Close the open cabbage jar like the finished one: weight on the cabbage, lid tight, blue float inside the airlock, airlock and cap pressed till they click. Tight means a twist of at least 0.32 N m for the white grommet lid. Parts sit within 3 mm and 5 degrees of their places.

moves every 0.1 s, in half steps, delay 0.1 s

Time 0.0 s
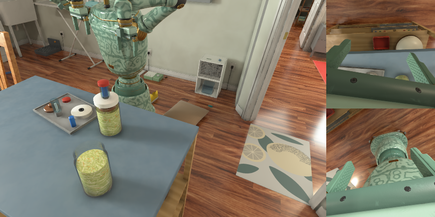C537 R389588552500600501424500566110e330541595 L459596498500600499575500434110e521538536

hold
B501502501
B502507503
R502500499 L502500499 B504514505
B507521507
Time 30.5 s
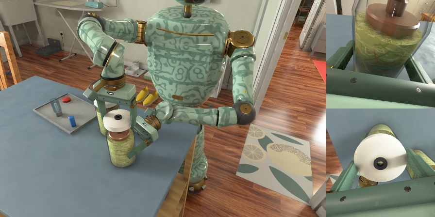C537 R470606373500600500404500529091e439550440 L467632371426522436435500576092e579614400

hold
hold
R502506506494500502500
R502514508489500504500
R502514508490500503500
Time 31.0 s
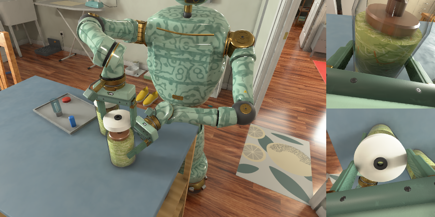C537 R470607374499600498404500529091e437551441 L467632371426522436435500576092e579614400

R501508504
R499502498
R498500492
R498500494502500499500
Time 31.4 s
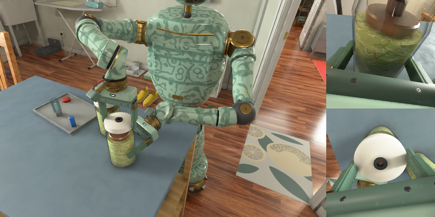C537 R470609373499600495404500529091e436552441 L467632371426522436435500576092e579614400

R500502500504500499500
R501504504506494498500
R502504506506488498500
R504500505504490499500
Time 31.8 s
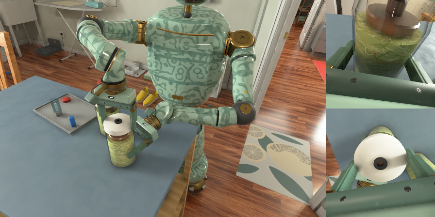C537 R470610373500600499403500525091e438553440 L467632371426522436435500576092e579614400

hold
hold
hold
R501502502
R501508502500508500500
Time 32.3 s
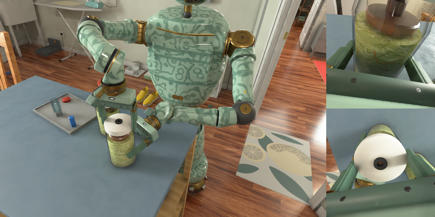C537 R470610374500600500403500523091e438553439 L467632371426522436435500576092e579614400

R501506502500544500500
R501502504500582500500
R501502502500604500500
R501502502500608500500
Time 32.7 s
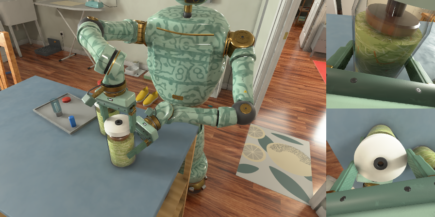C537 R470611374500600500425500567091e438554439 L467632371426522436435500576092e579614400

R501502502500608500500
R501502502500608500500
R501502502500608500500
R501502502499608498500e495520497
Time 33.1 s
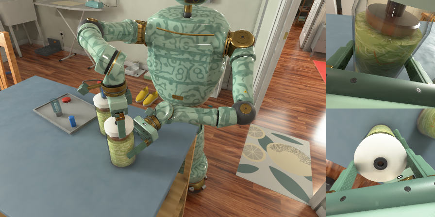C537 R470611373500600500494500600091e438555439 L467632371426522436435500576092e579614400

R501502504499610498500
R501502504500610500500
R501502504500608500500
R501502504500608500500
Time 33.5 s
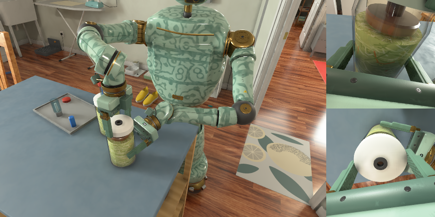C537 R470611373500600500566500575091e437558439 L467632371426522436435500576092e579614401

R501502504500610500500
R501502504500608500500
R501502504500608500500
R501504504500608500500
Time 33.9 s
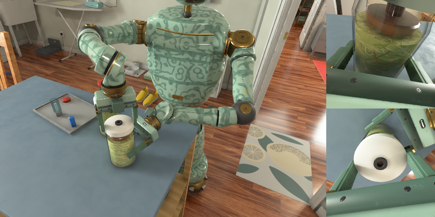C537 R470611373500600500600500506091e437560438 L467632371426522436435500576092e579614401

R501504504500608500500
R501504504500608500500e497524499
R501504504500610500500
R501504504499608498500
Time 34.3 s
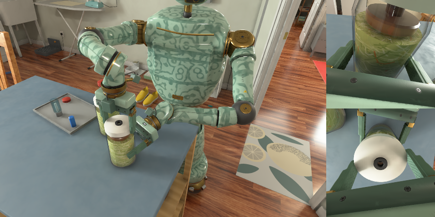C537 R470612373500600500575501433091e437564438 L467632371426522436435500576092e579614401

R501504504499608498500
R501504504500610500500
R501504504500608500500
R501504504498608501500
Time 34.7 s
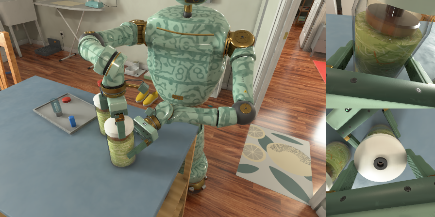C537 R470612373500600501515501401091e437567437 L467632371426522436435500576092e579614401

R501504504498608501500
R501504504500608500500
R501504502500610500500
R501504504498610501500
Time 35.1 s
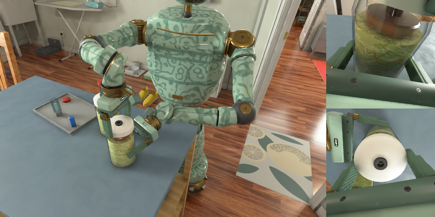C537 R470612374500600501441501419091e437570437 L467632371426522436435500576092e579614401

R501504504498608501500
R501504502498604501500
R501504502500586500500
R501504504500564500500
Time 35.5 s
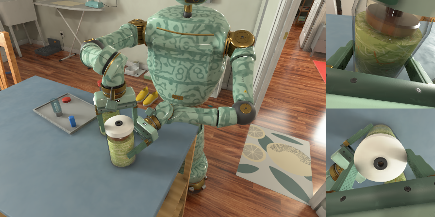C537 R470612374501600500401501488091e438573437 L467632371426522436435500576092e579614400

R501504504501548502500
R501504502501536502500
R501504502500522500500
hold
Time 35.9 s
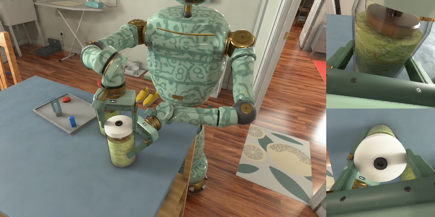C537 R470612374501600500401501512091e438574437 L467632371425522437436500577092e580614400

hold
R501504502501506502514
hold
hold
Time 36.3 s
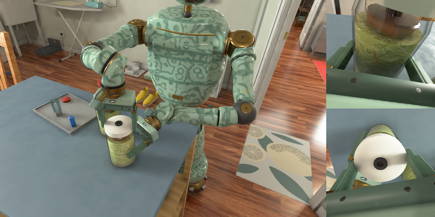C537 R470612374500600500401500514105e438575437 L467632371426522437435500576092e579614400

hold
R501494504500498500500
R501480504500486500500
R501460502500472500500
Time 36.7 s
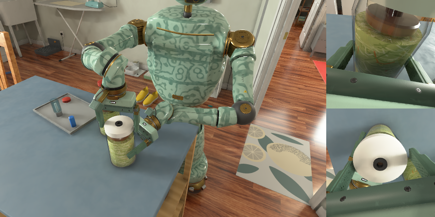C537 R470611374500600500401500510105e438574437 L467632371426522436435500576092e579614401

R499436504498470501500
R494418508499474498460
R477412520500482500460
R460420532500492500460e469438527
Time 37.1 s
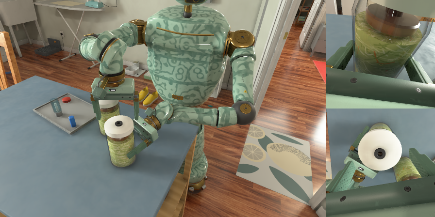C537 R468596375500600500400500491069e437562438 L467632371426522436435500576092e579614401

R439448547500496500467e443460544
R424482558500496500500
R419512562500496500500
R418530560
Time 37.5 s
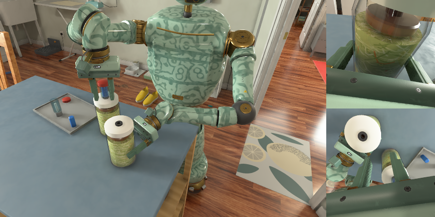C537 R453591386500600499401500488036e423558448 L467632371426522436435500576092e579614401

R422542559502496499500
R426548557
R429552554500496500500
R429556554501496502500
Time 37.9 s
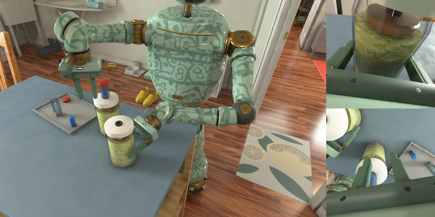C537 R439599396501600500401501486036e409566462 L467632371426522436435500576092e579614401

R431560552501496502500
R434562549
R436566548500496500500
R438568547
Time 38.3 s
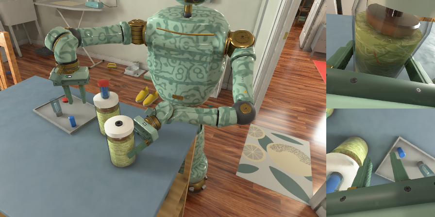C537 R422614407500600500401500483036e401574476 L467632371426522436435500576092e579614401

R441570546501496502500
R448570540501496502500
R463560529
R478542518500498500500
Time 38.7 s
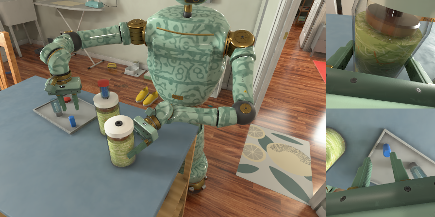C537 R411629415500600500402500480036e398580486 L467632371426522436435500576092e579614401

R492520509
hold
hold
R501498502
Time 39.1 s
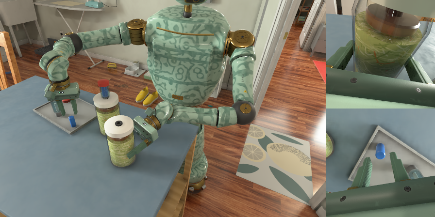C537 R410632416500600500402500480036e398581488 L467632371426522436435500576092e579614401

R501502502
R501512502
R503522501
R503524501
R503518501
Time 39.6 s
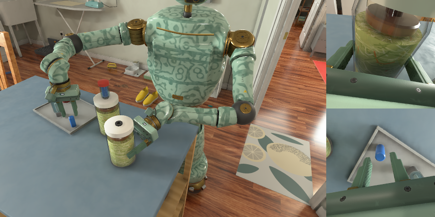C537 R410636416500600500402500480036e398583488 L467632371426522436435500576092e579614401

R501510502
hold
hold
R501496504500500500497
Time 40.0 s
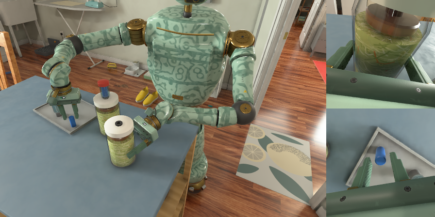C537 R410638416500600500402500480036e398584488 L467632371426522436435500576092e579614401

hold
hold
R503498501500500500497
hold
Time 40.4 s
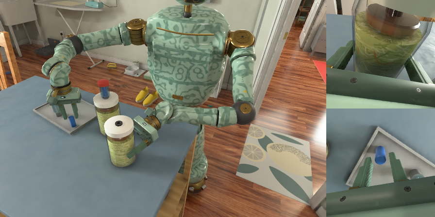C537 R410638416500600500402500480030e398584488 L467632371426522436435500576092e579614401

R501498502500500500497
R501498502
R501498502500500500497
hold
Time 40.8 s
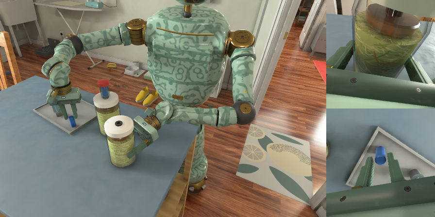C537 R410638416501600500402501480024e398584488 L467632371426522436435500576092e579614401

R501498502500500500497
hold
R503498501500500500497
hold
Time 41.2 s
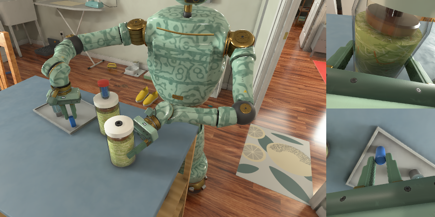C537 R410638416501600500402501480020e398584488 L467632371426522436435500576092e579614401

hold
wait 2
R501478502
R499456504
R492434509
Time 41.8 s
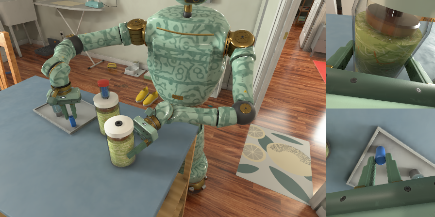C537 R410633416501600500402501480020e398582488 L467632371426522436435500576092e579614401

R486424515
R474424525
R462430533
R451444543
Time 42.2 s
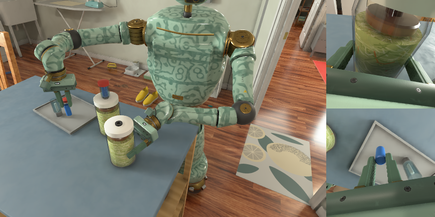C537 R406620419500600500402500480020e396575492 L467632371426522436435500576092e579614401

R445458549
R441474553500500500500
R441488551
R450502541
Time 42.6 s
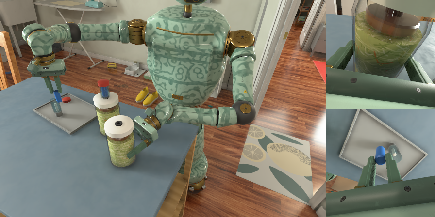C537 R393612429501600500402501480020e395572502 L467632371426522436435500576092e579614401

R466512530
R485510518
hold
hold
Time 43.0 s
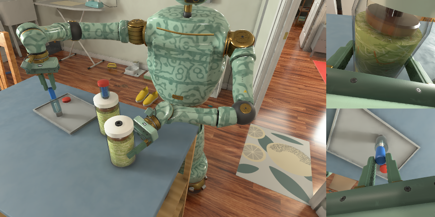C537 R387614434500600500402500480020e395572505 L467632371426522436435500576092e579614401

hold
hold
R498510501
R498522501
R498530501
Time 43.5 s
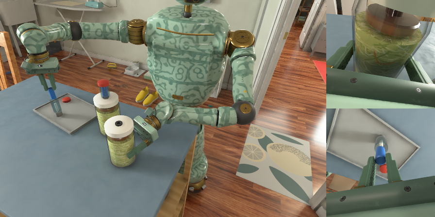C537 R387617434501600500402501480020e395573505 L467632371426522436435500576092e579614401

R501534502
R501536502
R501534502
R501526502
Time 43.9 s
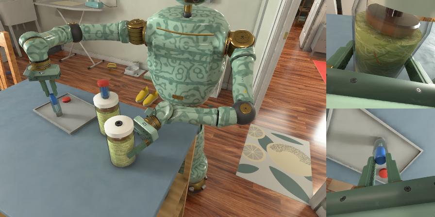C537 R386625434501600500402501480020e395576506 L467632371426522436435500576092e579614401

R501516502498500501528
R501508504
hold
R503498501
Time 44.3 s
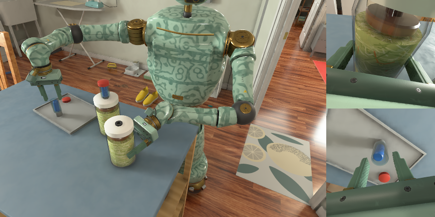C537 R386627434500600500402500480048e395576507 L467632371426522436435500576092e579614401

hold
hold
hold
R503516501
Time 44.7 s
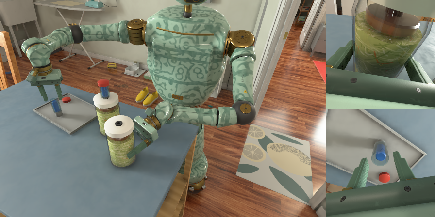C537 R386627434500600500402500480048e395576506 L467632371426522436435500576092e579614401

R503534501
R501538502
R501528502
hold
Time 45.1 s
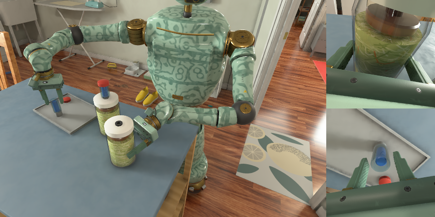C537 R387635434501600500402500480048e395578506 L467632371426522436435500576092e579614401

R503502503
hold
R501498502501500502460
R501498502500500500460
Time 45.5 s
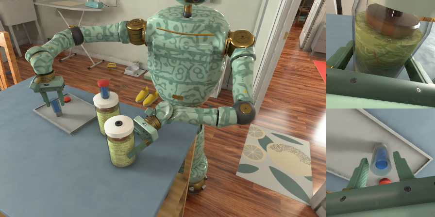C537 R387635434500600500402500480048e395578506 L467632371426522436435500576092e579614401

R501498502500500500460
hold
hold
R503498501500500500467
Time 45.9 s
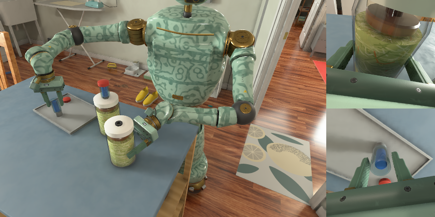C537 R387635434500600500402500480033e395578506 L467632371426522436435500576092e579614401

hold
hold
R501498502
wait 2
R501478502
R503458501
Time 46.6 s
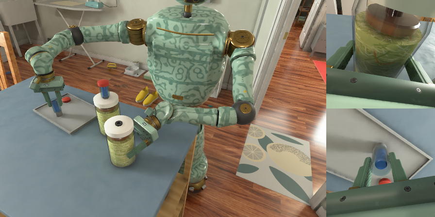C537 R387632434500600500402500480033e395578506 L467632371426522436435500576092e579614401

R511442494
R523434486
R543430471
R562432457
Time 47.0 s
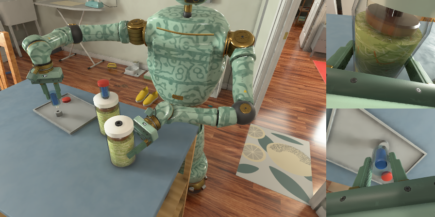C537 R391621430500600500402500480033e395575503 L467632371426522436435500576092e579614401

R573436447e505476437
R577442446
R579446445
R580450443
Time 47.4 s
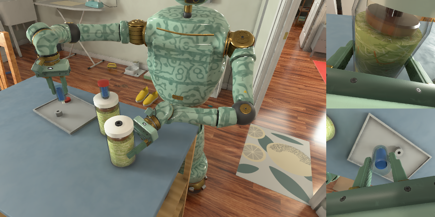C537 R407608419500600500402500480033e397570489 L467632371426522436435500576092e579614400

R582454442
R582456442
R582458442
R584460441
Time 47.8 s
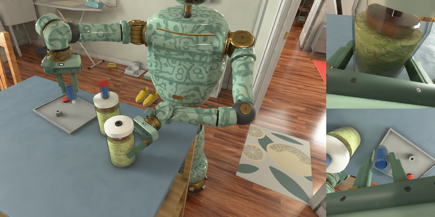C537 R427598405500600501402500480033e403565472 L467632371426522436435500576092e579614400

R586464441
R586466441
R585468439497500499500
R585470439
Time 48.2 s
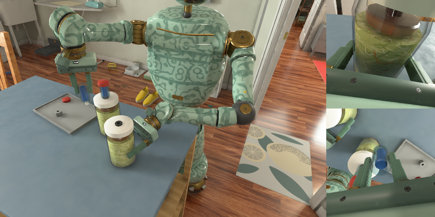C537 R443592393500600501402500480033e415560456 L467632371426522436435500576092e579614400

R587474438
R589480438
R587490438
R580502443
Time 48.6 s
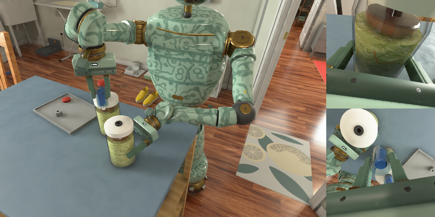C537 R463588378500600501402500480033e432556442 L467632371426522436435500576092e579614400

R558516458
R536526476
R514518491
R504508499
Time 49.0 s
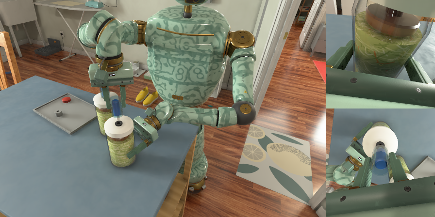C537 R470593373500600500402500480033e441558437 L467632371426522436435500576092e579614400

hold
hold
R499508503
R499518503
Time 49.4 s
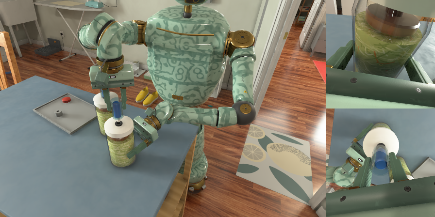C537 R470594373500600500402500480033e440559437 L467632371426522436435500576092e579614400

R501524502
R501526502
R501534502
R501524502
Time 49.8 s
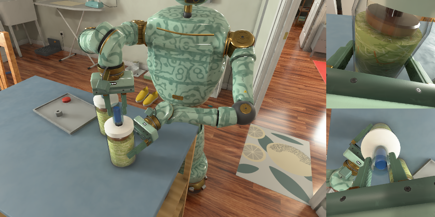C537 R470599373500600500402500480033e439562437 L467632371426522436435500576092e579614400

R501522502
R500528500
R500530500
hold
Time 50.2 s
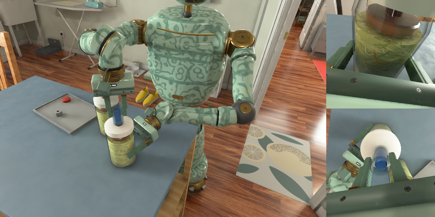C537 R470599373500600499402500480033e439563437 L467632371426522436435500576092e579614401

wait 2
R499516503
R499504503
R501498502
R501492502
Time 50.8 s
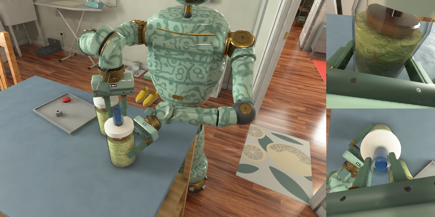C537 R470599373501600499402500480033e438563437 L467632371426522436435500576092e579614400

hold
hold
hold
R501492504503500501521
hold
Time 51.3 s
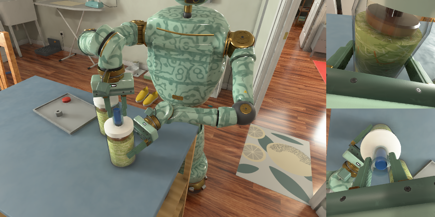C537 R470599373500600499402500480033e439563437 L467631371426522436435500576092e579614400

hold
R501498504500500500500
R501488502
R501466502
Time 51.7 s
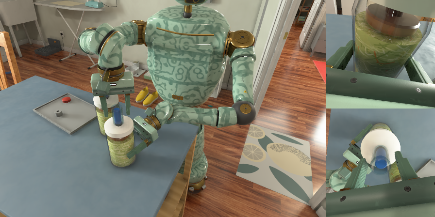C537 R470598373500600500402500480054e439561437 L467632371426522436435500576092e579614400

R498444507
R492430515500502500500
R474432531
R451450558500504500500
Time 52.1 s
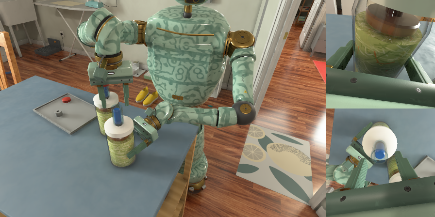C537 R468586375500600500402500481054e438553439 L467632371426522436435500576092e579614400

R432474577500506500500
R426492583500506500500
R426504583502506499500
R428512582502506499500
